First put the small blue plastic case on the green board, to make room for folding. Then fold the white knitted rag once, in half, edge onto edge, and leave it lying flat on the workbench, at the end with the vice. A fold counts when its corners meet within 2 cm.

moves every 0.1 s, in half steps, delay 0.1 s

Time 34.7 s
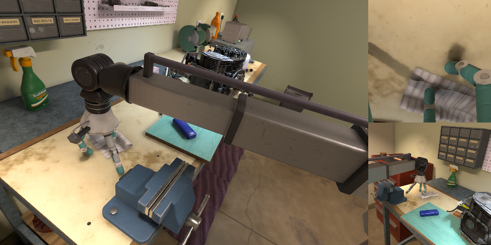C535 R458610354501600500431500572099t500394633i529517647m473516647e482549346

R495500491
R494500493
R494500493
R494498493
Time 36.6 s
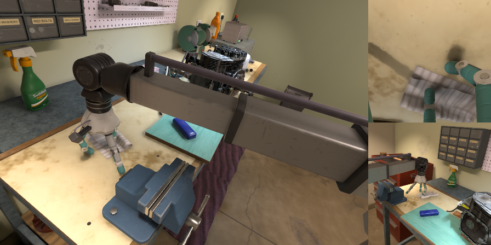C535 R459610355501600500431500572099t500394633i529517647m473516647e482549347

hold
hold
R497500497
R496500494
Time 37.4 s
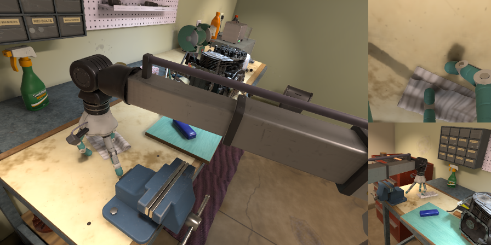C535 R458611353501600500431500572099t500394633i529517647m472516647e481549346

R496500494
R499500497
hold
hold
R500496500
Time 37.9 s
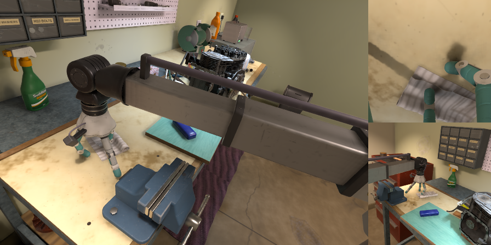C535 R457611352501600500431500572099t500394633i529517647m472516647e481549345

R500484500e500484500
R500470500e500470500
R500468500e500468500
R500478500e500478500
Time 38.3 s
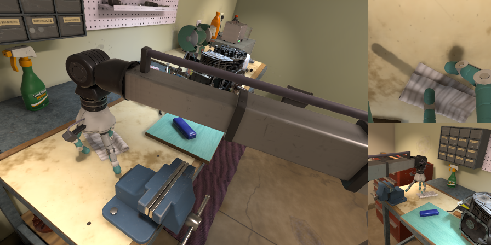C535 R457607352501600500431500572099t500394633i529517647m472516647e481546345

hold
hold
hold
Ri490494501m510495500
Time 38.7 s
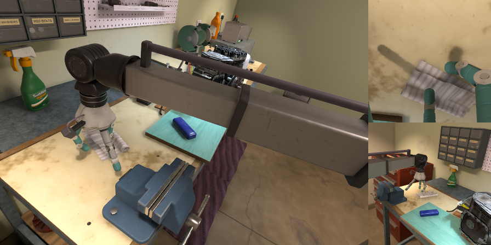C535 R457605352501600500431500572099t500394633i529517647m472516647e481543345

hold
Ri490494500
hold
hold
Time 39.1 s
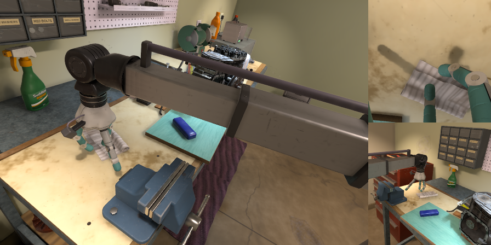C535 R457605352501600500431500572085t500393633i520511647m481511647e481543345

hold
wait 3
R515500515
R530500528
R538500533
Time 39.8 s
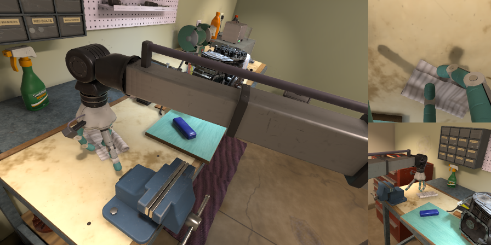C535 R458605353501600500431500572083t500393633i518511647m482511647e482543346

R538500533
R535500530
R527500522501500503500
R514500513
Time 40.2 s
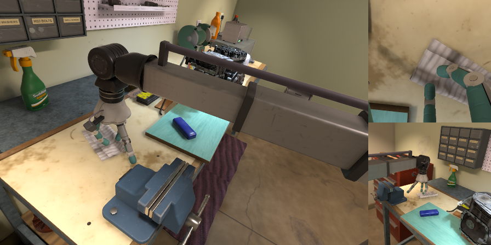C535 R466605361500600500431500572083t500393633i518511647m482511647e489543352

R504500506500502500500
hold
hold
hold
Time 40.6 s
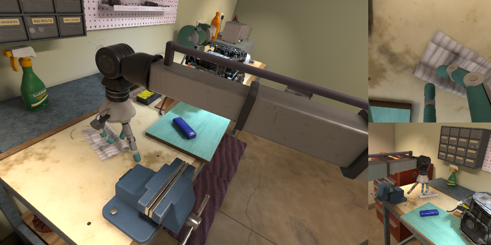C535 R468605362500600500431500573083t500393633i518510647m482511647e491543353

R499510497e499510497
R501522498e499522497
R500528500e500528500
R500520500e500522500
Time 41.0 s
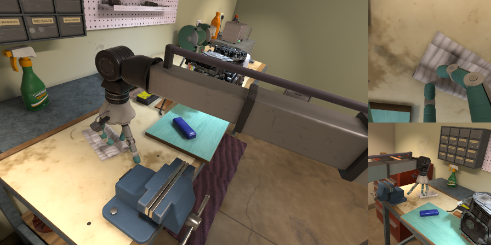C535 R468607362500600500431500573083t500393633i518510647m482511647e491546353

R500508500
hold
hold
hold
R496500498
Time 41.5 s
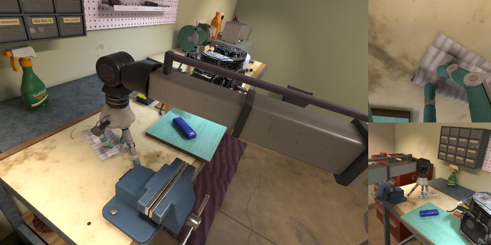C535 R468610362500600500431500573083t500393633i518510647m482511647e491548353

R495500496
R494500493
R494500493
R493500495
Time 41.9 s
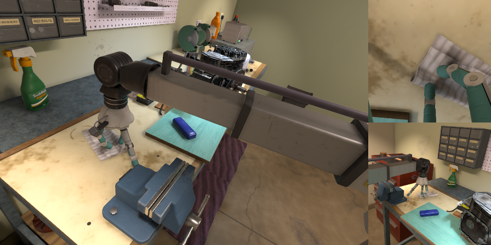C535 R467610361500600500431500573083t500393633i518510647m482511647e491548352

R493500495
R495500496
R495500496
R497500497
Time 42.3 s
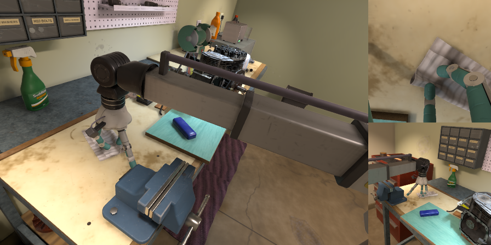C535 R465610360500600500431500573083t500393633i518510647m482511647e489548351

hold
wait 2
R500502500
R500504500
R500506500
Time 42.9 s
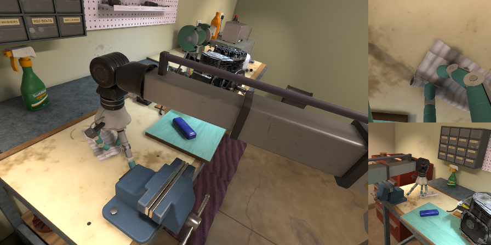C535 R465610360500600500431500573083t500393633i518510647m482511647e489548351

R500506500
R500506500
R500506500
R500500500m499500500
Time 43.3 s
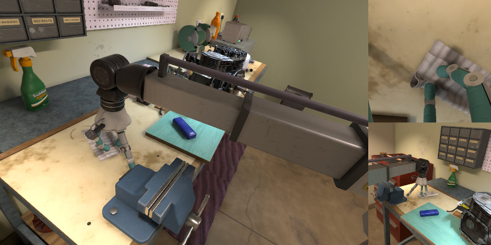C535 R465611360499600500431499573082t500393633i518510646m483510646e489550351

hold
hold
hold
hold
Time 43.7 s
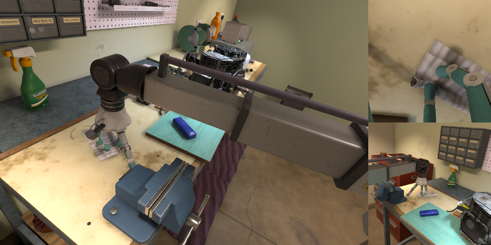C535 R465611360500600500431500573082t500393633i517510646m483510646e489549351

Ri507504500m493504501
hold
hold
hold
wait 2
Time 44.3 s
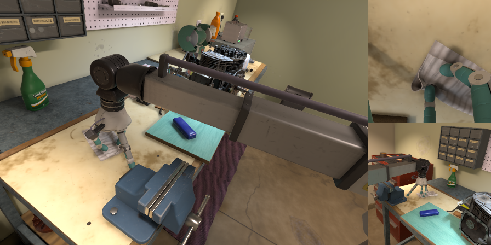C535 R465611360500600500431500573090t500394633i523513646m478513646e489549351

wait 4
R500502500
R500504500
hold
Rm497501501
hold
hold
Ri511506501
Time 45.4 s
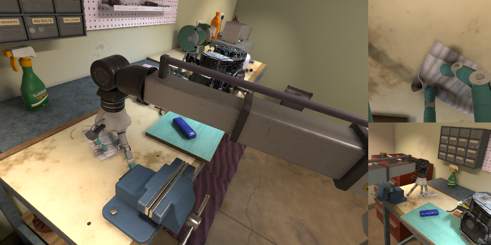C535 R465611360499600501431499573090t500394633i523513646m478513646e489550351

hold
hold
hold
hold
hold
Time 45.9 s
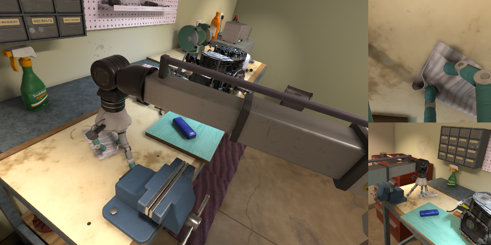C535 R465611360499600501431499573093t500394633i528516645m479513645e489550351

hold
hold
hold
Ri507504501
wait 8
R498496499
